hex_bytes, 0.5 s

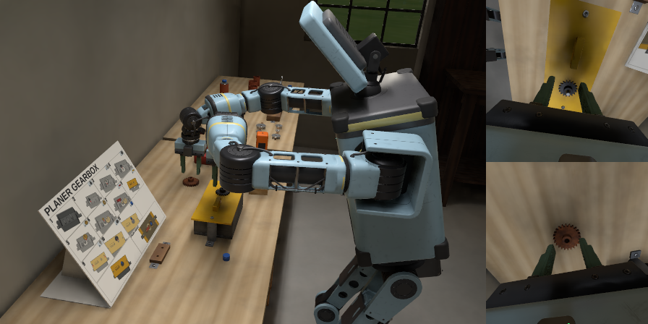R -166 758 1474, 0 100 0, 99 0 -16, 47. L -33 676 1228, -1 100 0, -98 -1 20, 46. Base. Camera 815, 2 44 90, 100 -4 0

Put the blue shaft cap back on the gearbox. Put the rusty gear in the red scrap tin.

80080080080080080092DD976448AD8138088EF93F800800800
